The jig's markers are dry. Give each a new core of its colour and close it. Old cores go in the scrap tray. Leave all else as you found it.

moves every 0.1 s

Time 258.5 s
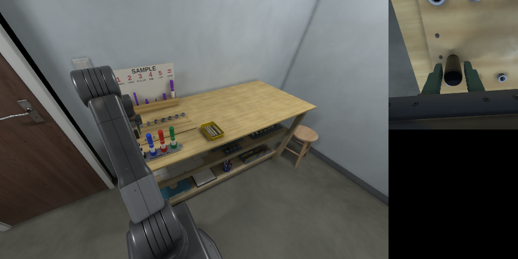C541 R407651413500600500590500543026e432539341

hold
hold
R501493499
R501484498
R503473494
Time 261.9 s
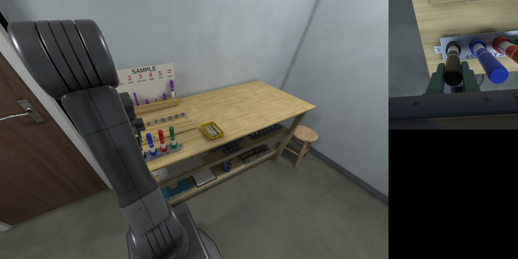C540 R426629373500600500590500543026e453513305

R501501500
R501500499
R501500499
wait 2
R501500499500499500515
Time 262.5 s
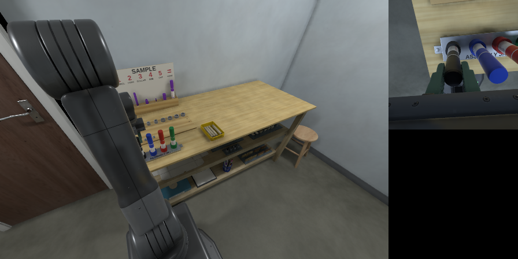C541 R426629373500600500590500543026e453513305

hold
hold
hold
R500494500
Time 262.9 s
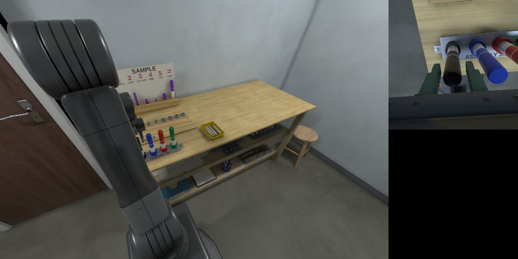C541 R427629373500600500590500544041e453513305

R500483500
R500476499
R500475499
R500482499
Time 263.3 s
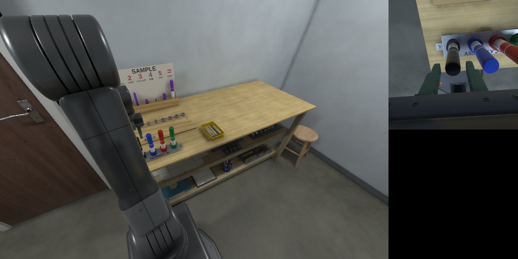C541 R426620373500600500590500544041e456511301

R500491500
hold
hold
hold
hold
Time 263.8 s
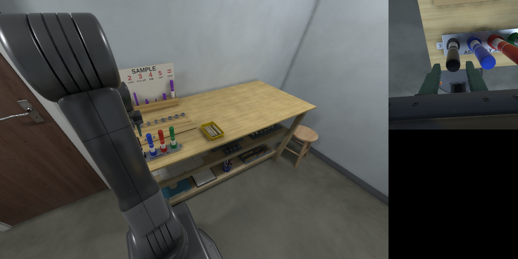C541 R426618373500600500590500544041e456511300

R500490499500500500504
R500479499
R501467499
R501461499
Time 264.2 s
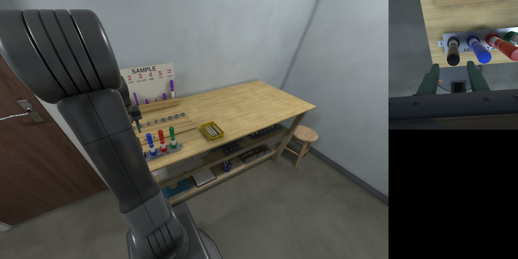C541 R426612373500600500590500544045e459510297

R501465499
R500476499
R500488499
R500496500
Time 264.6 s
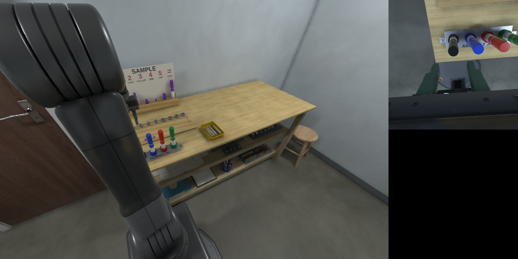C541 R426599373500600500590500544045e461509293

hold
hold
hold
hold
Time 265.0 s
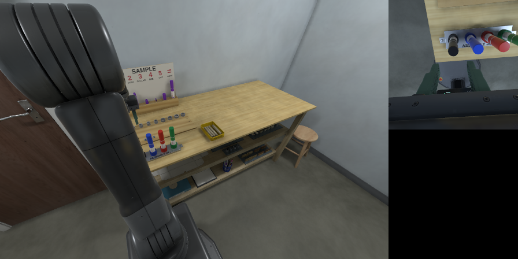C541 R426599373500600500590500544045e461509293

hold
hold
hold
hold
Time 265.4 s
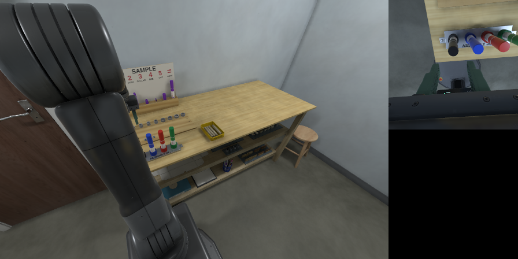C541 R426599373500600500590500544045e461509293

hold
hold
hold
hold
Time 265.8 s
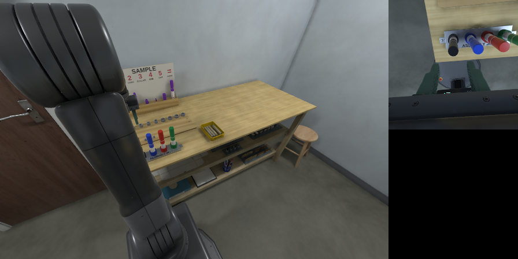C541 R426599373500600500590500544045e461509293

done
